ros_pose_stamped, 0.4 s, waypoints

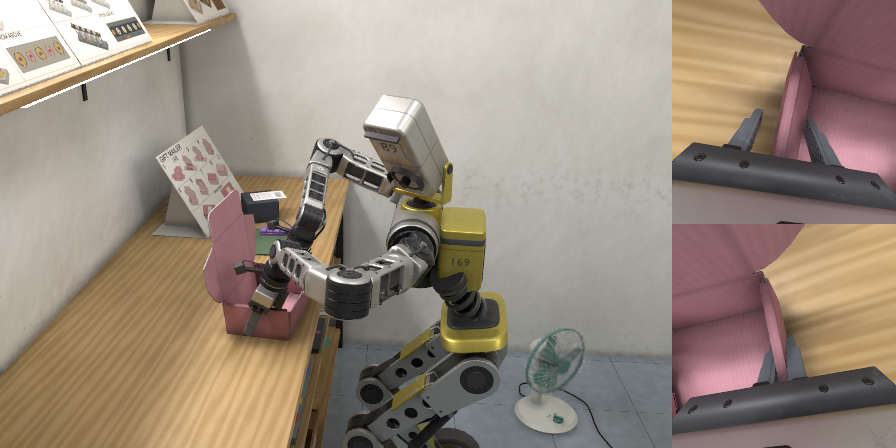R 404 44 35, 41 -1 -91, -3 -100 0, 9. L 410 271 34, 41 -2 -91, -4 -100 0, 58. Base. Camera -35 1635 863, 16 -91 -37, -98 -18 0
right_pose: {position: {x: 0.4035, y: 0.0439, z: 0.0346}, orientation: {x: 0.978, y: -0.014, z: 0.209, w: 0.004}}
right_gripper: {position: 0.0088}
left_pose: {position: {x: 0.4099, y: 0.2710, z: 0.0343}, orientation: {x: 0.978, y: -0.019, z: 0.209, w: 0.005}}
left_gripper: {position: 0.0583}
base: {forward: 0.0000, left: 0.0000, turn_left: 0.000}

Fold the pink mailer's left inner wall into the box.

right_pose: {position: {x: 0.4039, y: 0.0437, z: 0.0338}, orientation: {x: 0.978, y: -0.013, z: 0.208, w: 0.004}}
right_gripper: {position: 0.0060}
left_pose: {position: {x: 0.4076, y: 0.2745, z: 0.0331}, orientation: {x: 0.978, y: -0.015, z: 0.208, w: 0.004}}
left_gripper: {position: 0.0192}
